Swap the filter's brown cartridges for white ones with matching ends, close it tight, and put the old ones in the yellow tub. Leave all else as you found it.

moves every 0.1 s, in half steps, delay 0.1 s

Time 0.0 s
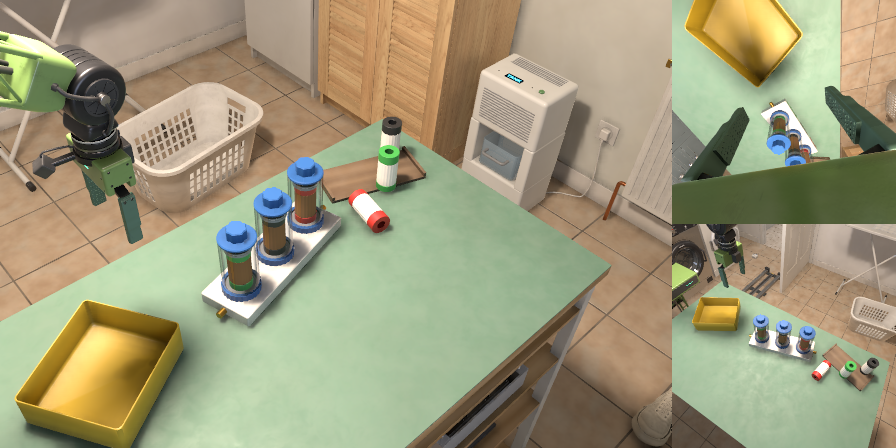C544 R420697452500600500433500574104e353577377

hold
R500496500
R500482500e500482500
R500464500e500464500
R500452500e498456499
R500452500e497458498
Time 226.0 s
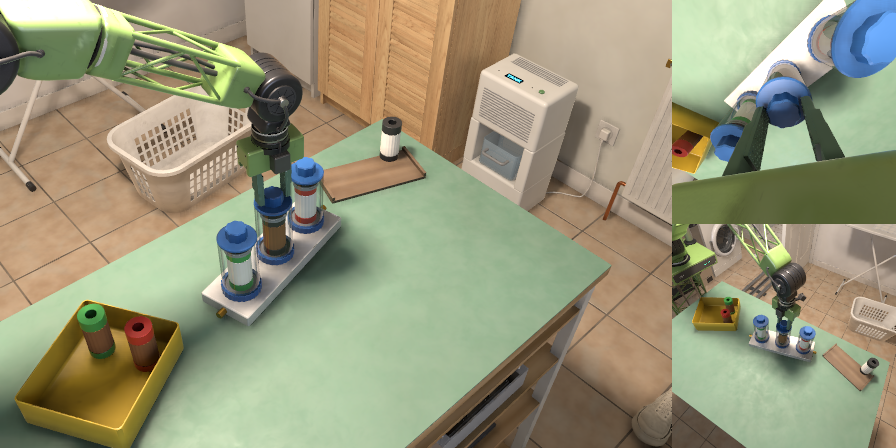C544 R478724494500600500585501553039e391610439

hold
hold
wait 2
R500500500500466500500
R500500500500432500500
R500500500500422500500
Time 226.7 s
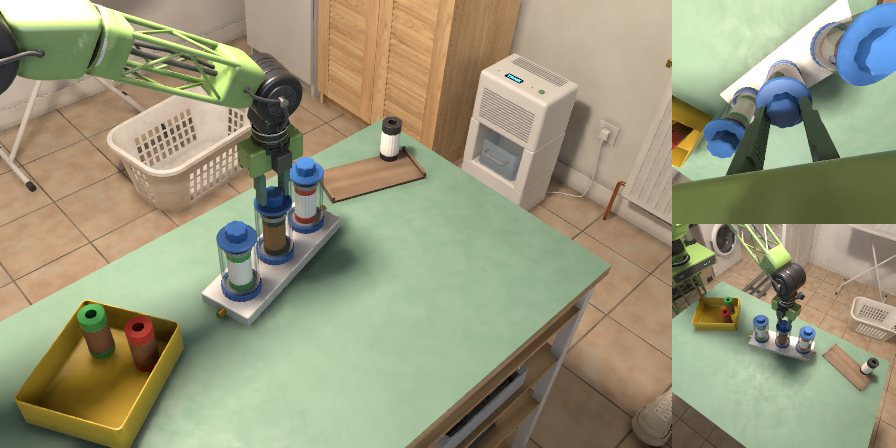C544 R478724494500600500568501573038e391610439

R500500500500422500500
R500500500500422500500
R500500500502420501500
R500500500502420501500
R500500500502422501500
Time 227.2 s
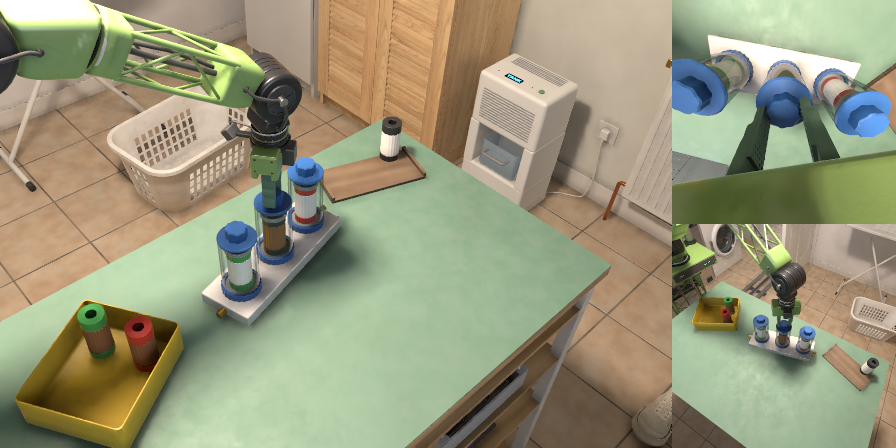C544 R478724494500600499499501600038e391610439

R500500500502422501500
R500500500502422501500
R500500500502422501500
R500500500502420501500
R500500500502420501500
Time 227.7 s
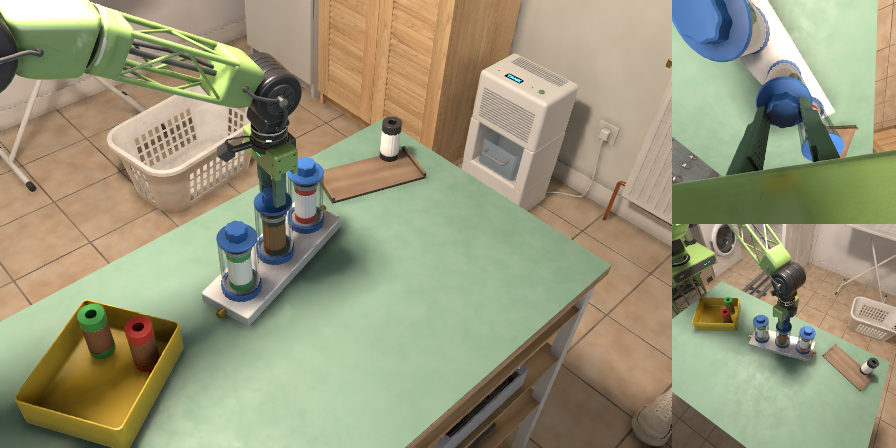C544 R478723494500600500430500572038e391610438

R500500500502422501500
R500500500501422503500
R500500500501422503500
R500500500501422503500
R500500500499420502500
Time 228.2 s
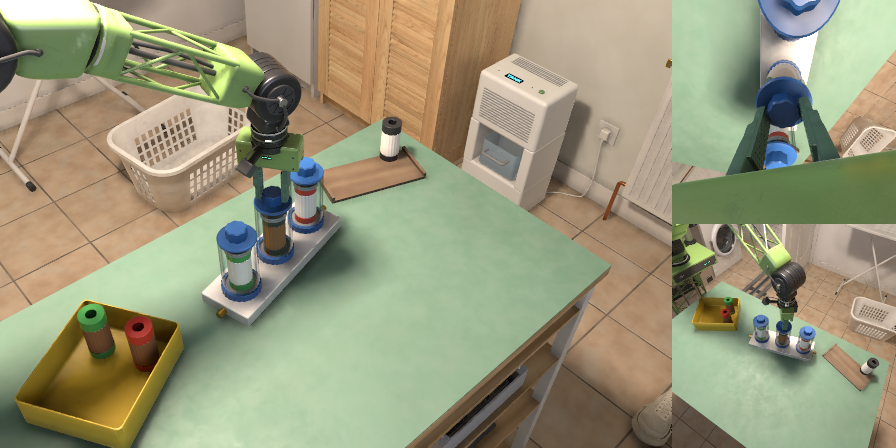C544 R478723494500600500400500504038e390610438

R500500500499420502500
R500500500499422502500
R500500500499422502500
R500500500499422502500
R500500500499422502500
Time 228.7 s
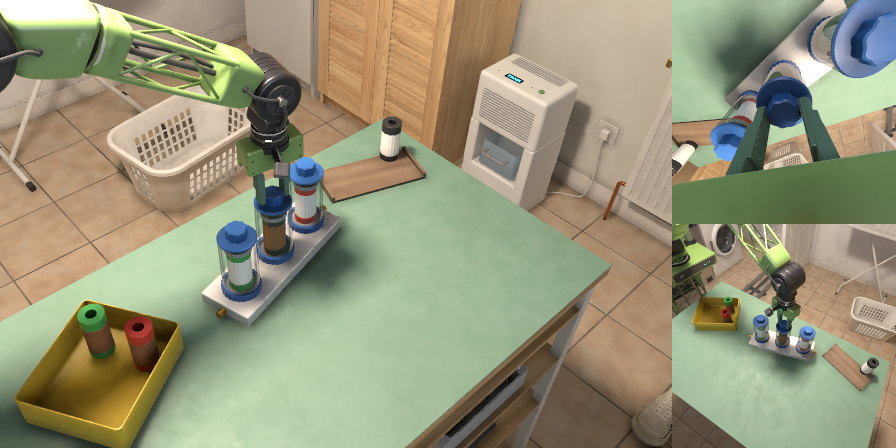C544 R478723494500600500425500434038e390610438

R500500500499420502500
R500500500499420502500
R500500500499422502500
R500500500499422502500
R500500500499420502500
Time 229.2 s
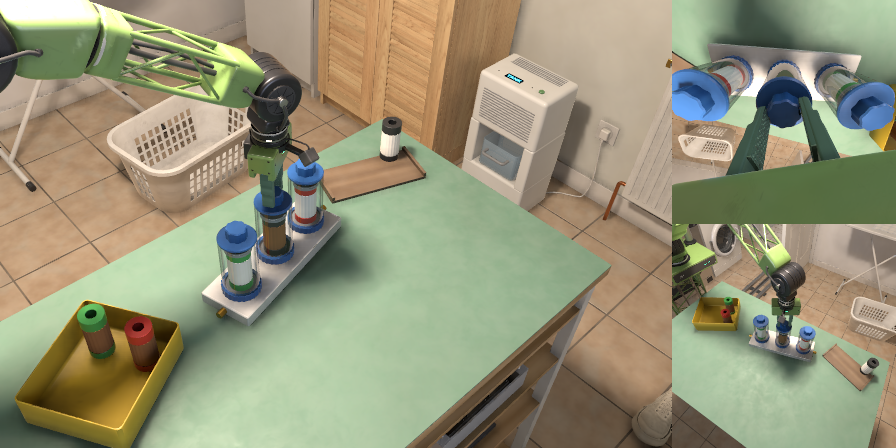C544 R478723494500600500491500400038e391610438

R500500500500420500500
R500500500500434500510
R500500500500466500500
hold
hold
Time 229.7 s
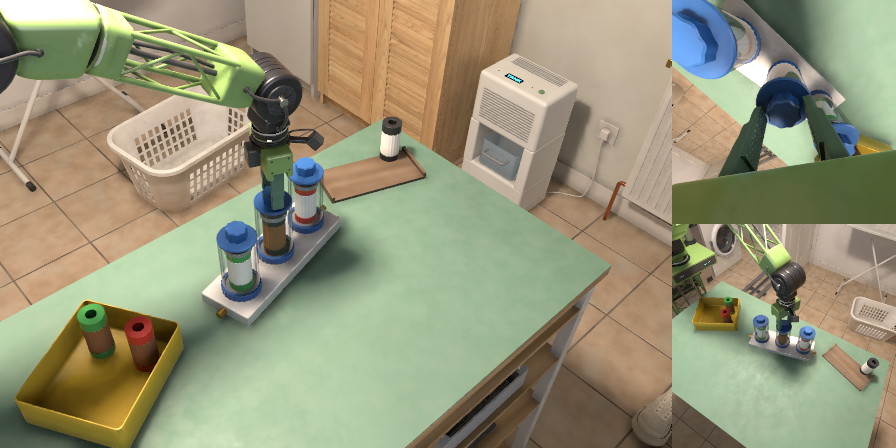C544 R478723494500600500537500407048e391610438

R500500500500512500500
R500500500500544500500
R500500500500570500500
R500500500500578500500
R500500500499578502500
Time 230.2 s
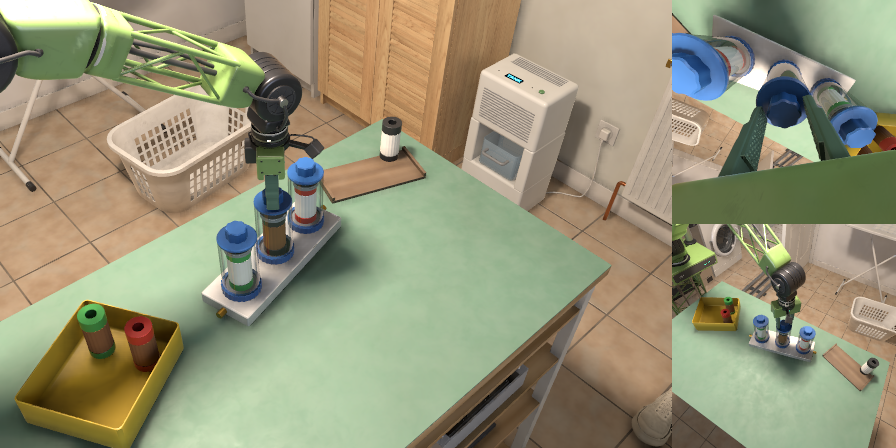C544 R478723494500600500492500400048e391610438

R500500500499578502500
R500500500498580499500
R498500499498580499500
R500500500500578500500
R500500500500578500500
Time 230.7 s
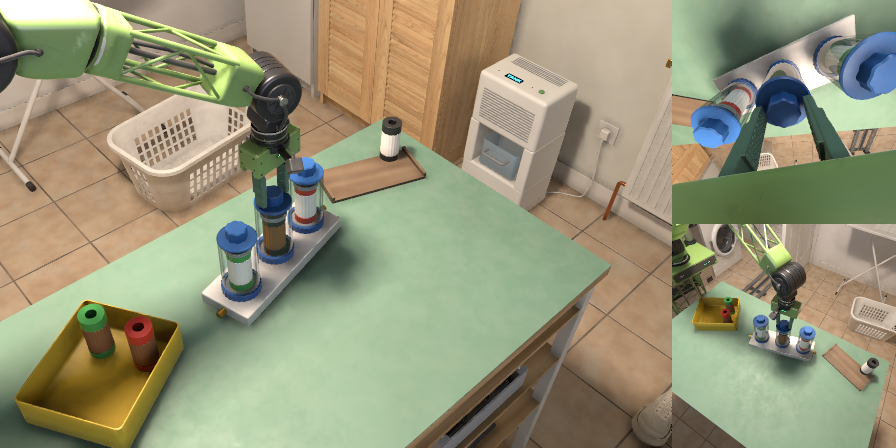C544 R478723494500600500425500433048e391610438

R500500500500578500500
R500500500500578500500
R500500500500580500500
R500500500500580500500
R500500500500578500500
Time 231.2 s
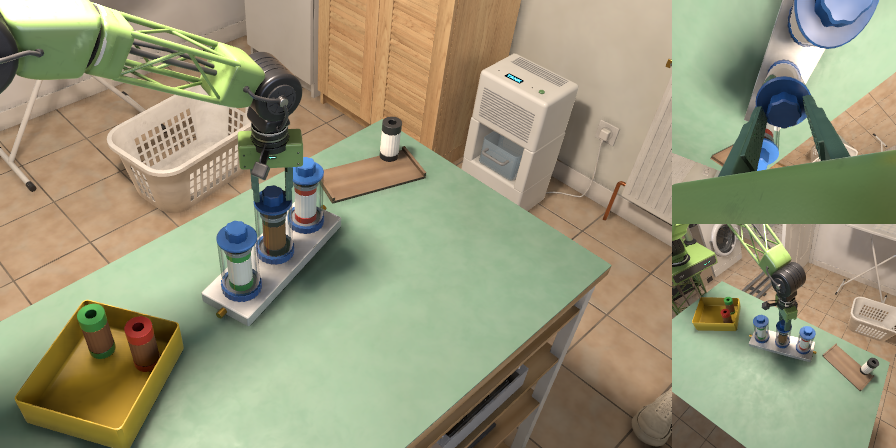C544 R478723494500600500400500504048e391610438

R500500500500578500500
R500500500500578500500
R500500500500578500500
R500500500500578500500
R500500500500580500500
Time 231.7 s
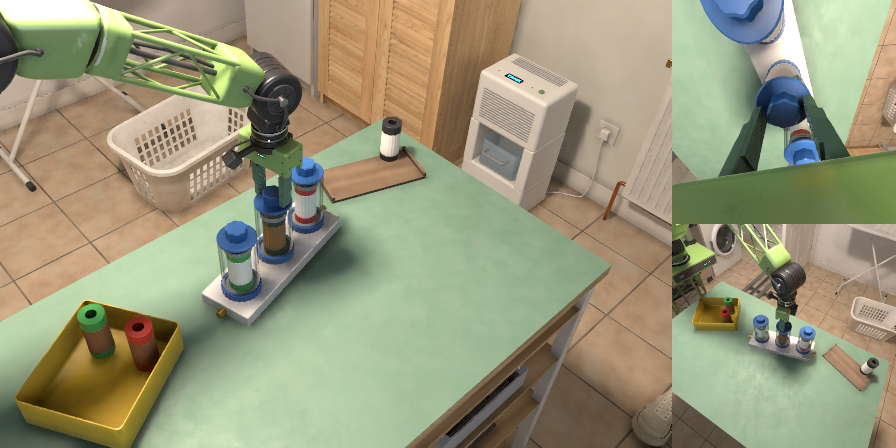C544 R478723494500600500430500571048e390610438

R500500500500580500500
R500502500500578500500
R500500500500578500500
R500498500500578500500
R500500500500578500500
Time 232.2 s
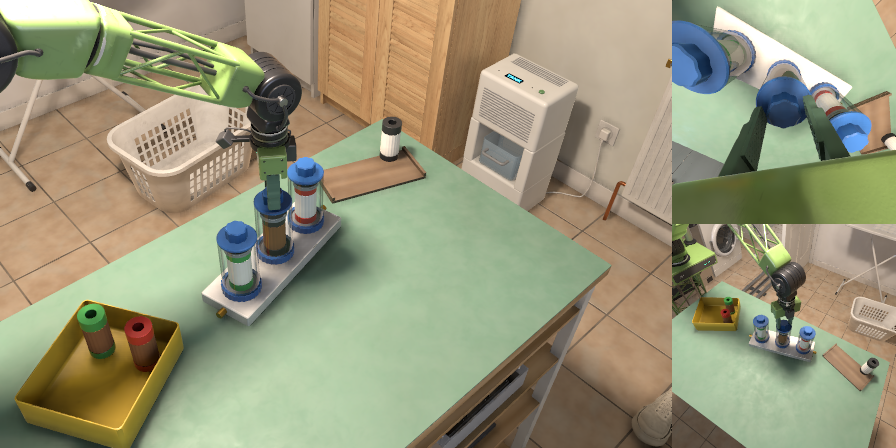C544 R478723494500600500498500600048e391610438

R500500500500578500500
R500500500500580500500
R500500500500580500500
R500500500500578500500
R500500500500578500500
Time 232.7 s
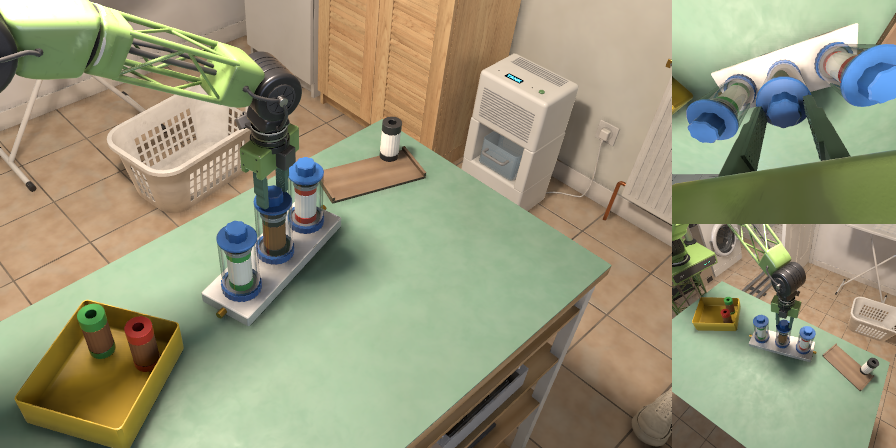C544 R478723494500600500573500568048e391610438

R500500500500558500500
R500500500500524500500
hold
R500500500500500500481
hold
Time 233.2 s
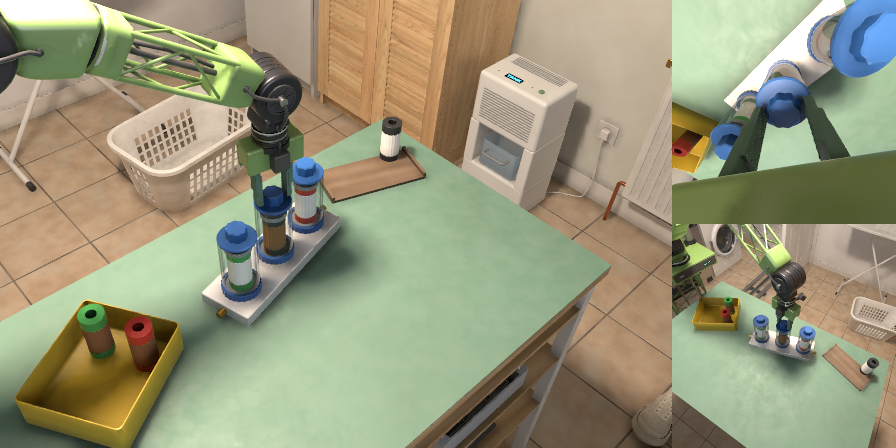C544 R478723494500600500585500553048e391610438

hold
hold
hold
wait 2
R500500500500500500490
hold
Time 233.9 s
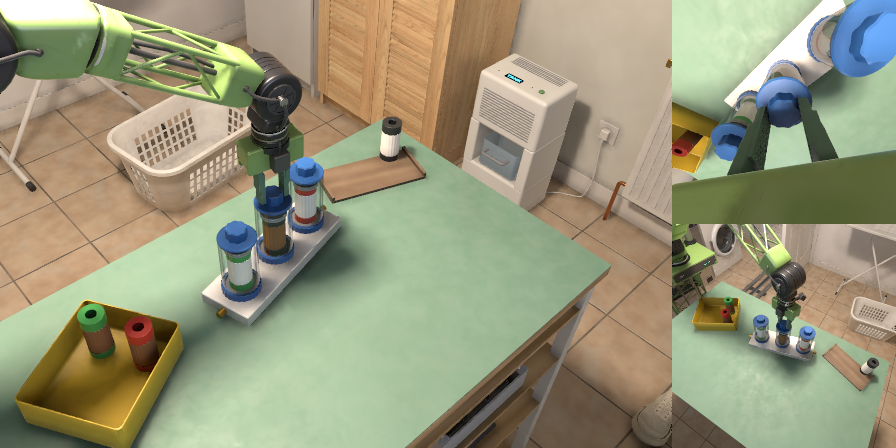C544 R478723494500600500585500553037e391610438

hold
hold
hold
R500500500500466500500
R500500500500432500500
R500500500500422500500
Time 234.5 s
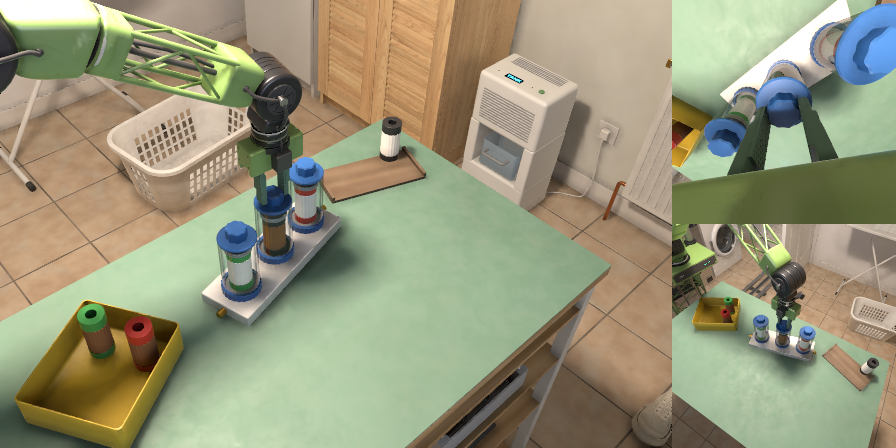C544 R478723494500600500563500578036e391610438

R500500500500422500500
R500500500500422500500
R500500500500420500500
R500500500500420500500
R500500500500422500500
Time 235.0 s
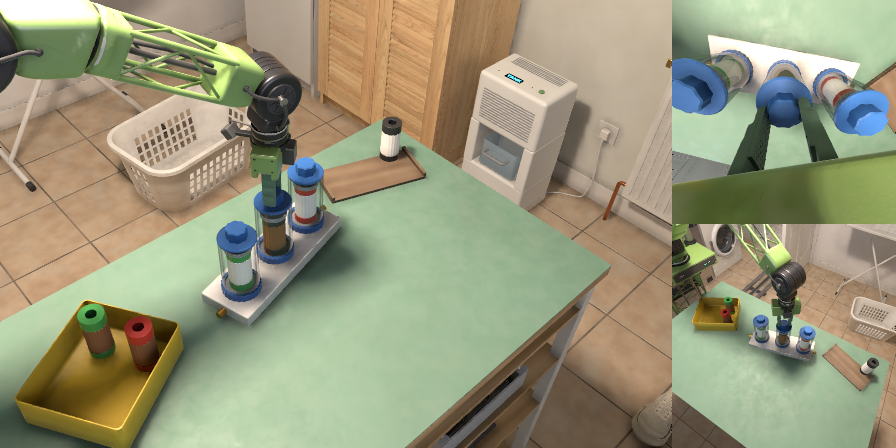C544 R478723494500600500499500600036e390610438

R500500500500422500500
R500500500500422500500
R500500500500422500500
R500500500500420500500
R500500500500420500500
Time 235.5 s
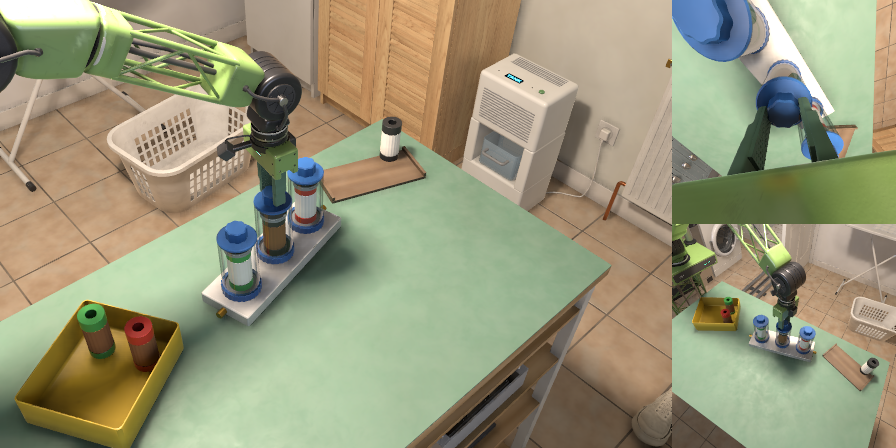C544 R478723494500600500430500572036e390610438

R500500500500422500500
R500500500500422500500
R500500500500422500500
R500500500500422500500
R500500500500420500500
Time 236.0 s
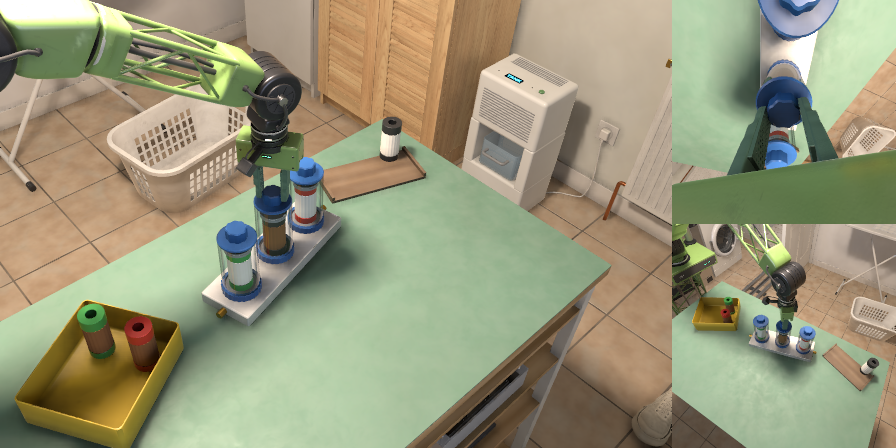C544 R478723494500600500400500504036e390610438

R500500500500420500500
R500500500500422500500
R500500500499422502500
R500500500499422502500
R500500500500422500500
